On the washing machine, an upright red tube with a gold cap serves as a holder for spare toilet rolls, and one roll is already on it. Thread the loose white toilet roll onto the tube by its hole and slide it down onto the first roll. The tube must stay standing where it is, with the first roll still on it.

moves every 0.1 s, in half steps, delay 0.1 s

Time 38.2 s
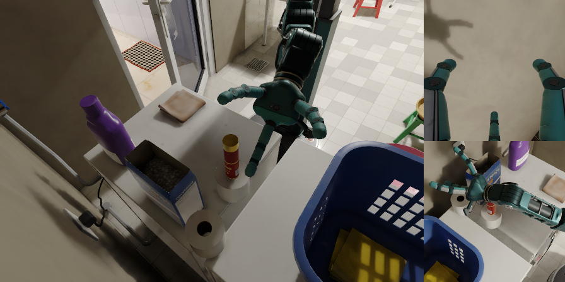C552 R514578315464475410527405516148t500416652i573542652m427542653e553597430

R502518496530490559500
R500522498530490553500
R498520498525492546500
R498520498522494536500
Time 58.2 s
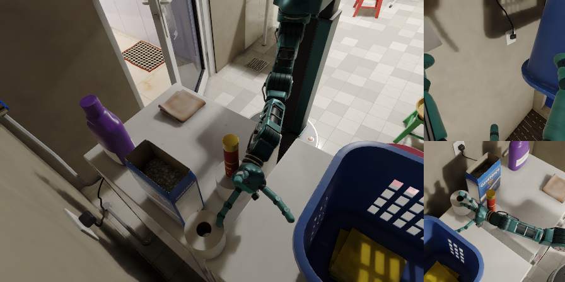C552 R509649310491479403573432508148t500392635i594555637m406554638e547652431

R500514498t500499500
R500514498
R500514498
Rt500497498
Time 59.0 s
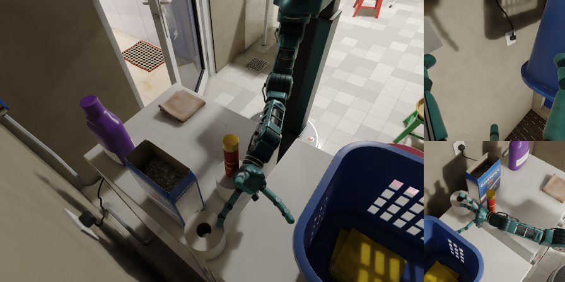C552 R510650310491479403573432508148t500393636i594555637m406554638e547655431

R510506501
R512506501
R512508501
R510508501
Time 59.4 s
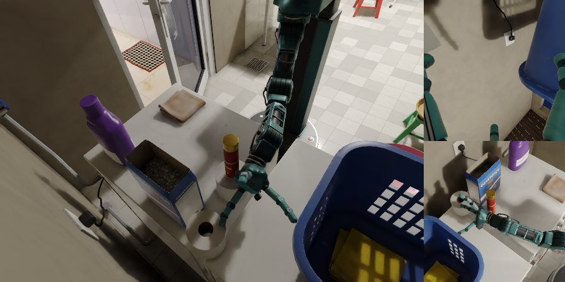C552 R512650311491479403573433508148t500392635i594555637m406554638e548659431

R512508503
R512506503
R512506501
R512508501
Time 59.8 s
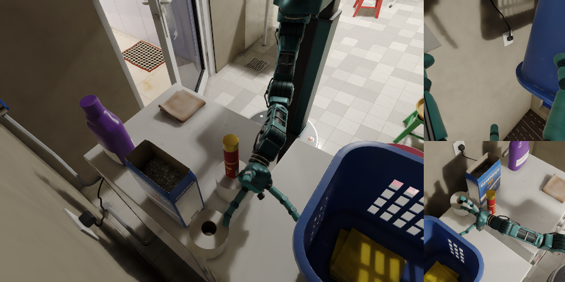C552 R515650311491479403573432508148t500392635i594555637m406554638e550663431

R512508501t500497497
hold
hold
Rt500497498
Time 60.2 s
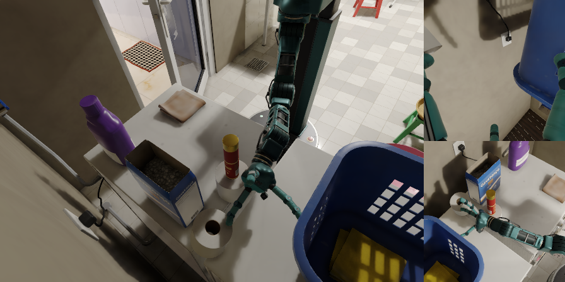C552 R517650311491479403573432508148t500391635i594555637m406554638e551664431

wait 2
R502508502
R504508502
R508510501t500498499
R512510503
R514510503
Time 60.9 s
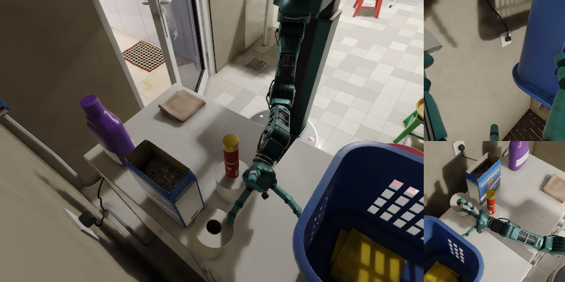C552 R518651312491479403573432508148t500392635i594555637m406554638e552667432

R514510503
R514510503
R514510503
R512510503
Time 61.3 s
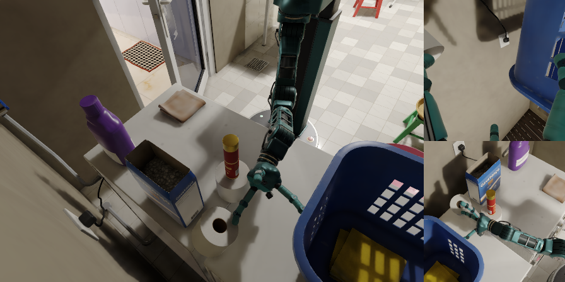C552 R521652312491479403573432508148t500392635i594555637m406554638e553669432

R512510503
R512510503
R510510501
hold
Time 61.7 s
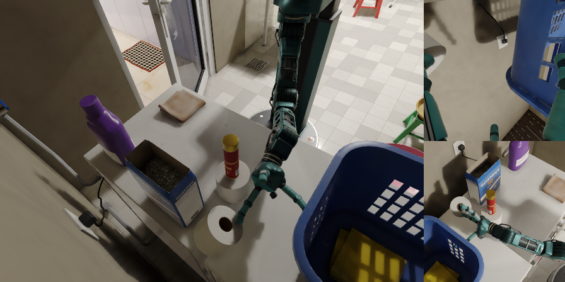C552 R525653313491479403573432508148t500392635i594555637m406554638e555672432

hold
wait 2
R500500500
hold
Rt500499499
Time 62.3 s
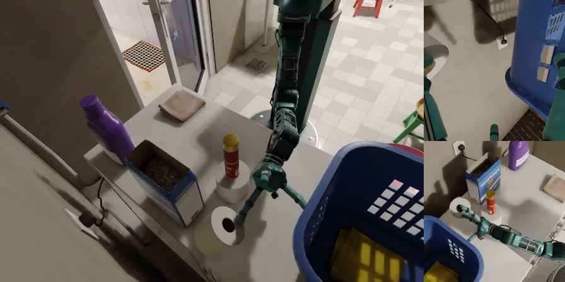C552 R525654313491479403573432508148t500391635i594555637m406554638e555672432

hold
R500502500500498500500
R502504504500496500500
R505506508500494498500
R507508509500492498500t500500499
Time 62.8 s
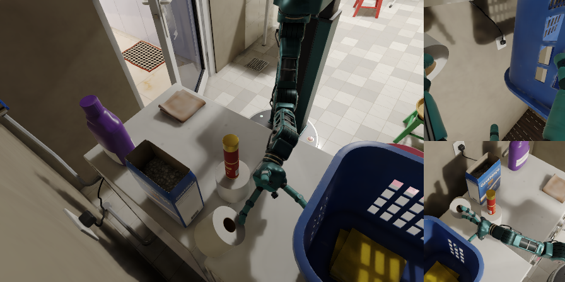C552 R526654314494479402572431510148t500391635i594555637m406554638e555674433

R509510509500492500500
R509510509500492498500t500499500
R507508509498492496500t500499500
R507508509498492496500
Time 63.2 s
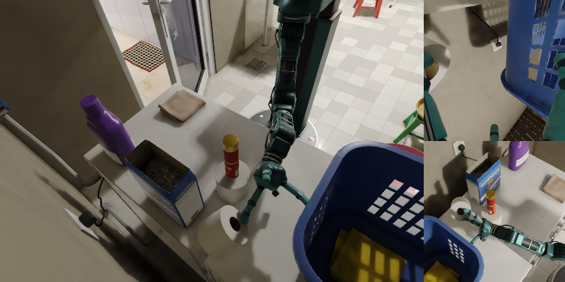C552 R528656316499479402570430514148t500391635i594555637m406554638e554679435

R505506510498492496500
R503504508497494494500
R503502508497498492500
R501498508495500486500
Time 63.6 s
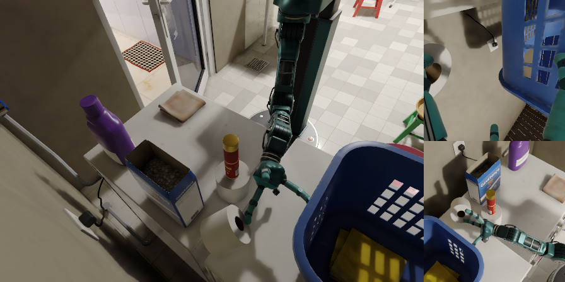C552 R529657317502477403567428518148t500391635i594555637m406554638e554682437

R501494506492502481500t500500501
R497490508492506477500
R497488510489506473500
R497490510489508471500t500501500
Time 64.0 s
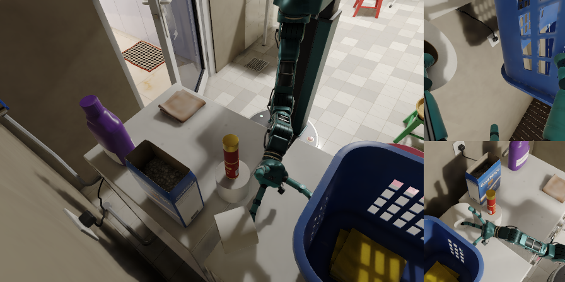C552 R528655320494471405554418522148t500391636i594555637m406554638e554684438

R497492510489508471500
R497494512489508471500
R499496514489508471500
R501496512491508475500
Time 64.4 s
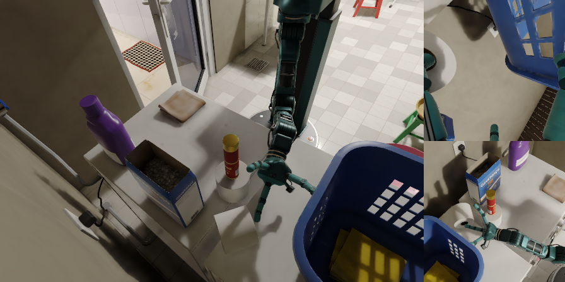C552 R527654322483466408538411526148t500392635i594555637m406554638e556686438

R501498510492508481500
R501500506495506488500
hold
hold
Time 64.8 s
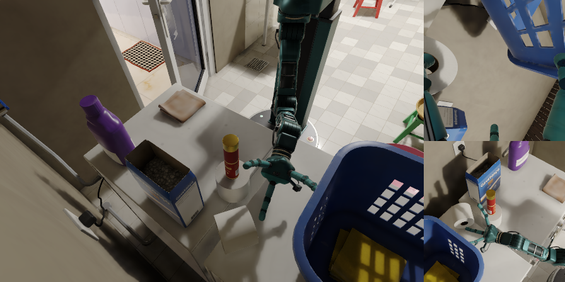C552 R527654324474464410528408529148t500392635i594555637m406554638e558688439

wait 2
Rt500501501i499500501m500500501
Rt500506506i494497505m505497505
Rt500515512i486492510m513492510
Rt500520514i482489513m518489513
Rt500518511i484491510m516491510
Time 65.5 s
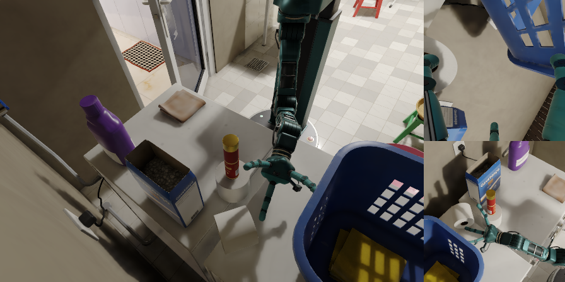C552 R527654324474464410528408529148t500402644i586549644m414550645e558688439

Rt500510506
Rt500504502
hold
hold
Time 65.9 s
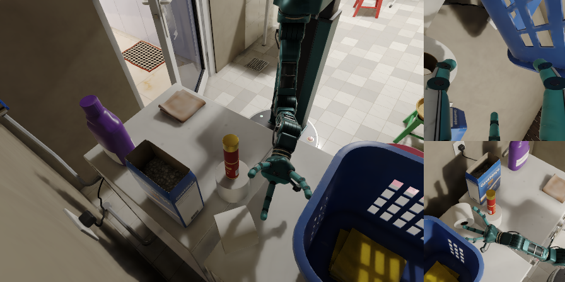C552 R527654324474464410528408529148t500416653i573542652m427542652e558688439

R500504500e500506500
R500516500e500518500
R500530500e500530500
R500534500e500534500
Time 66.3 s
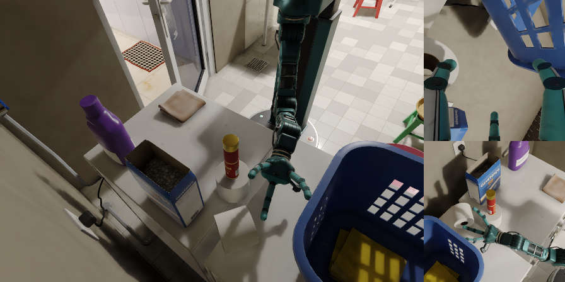C552 R527655324474464410528408529148t500416653i573542652m427542652e558689439

R500526500e500526500
Re500512500
hold
hold
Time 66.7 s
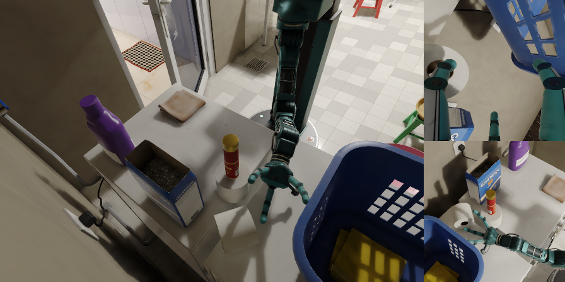C552 R527660324474464410528408529148t500416653i573542652m427542652e558695439

hold
R496502500498508496500
R494502499493518493500
R494502497491522489500
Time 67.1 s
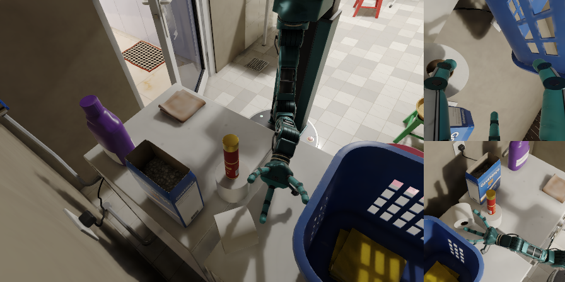C552 R527661324469463412528408529148t500416653i573542652m427542652e560694438

R492504497489526487500
R490504499489528487500
R492504499489526489500
R492504499491526489500
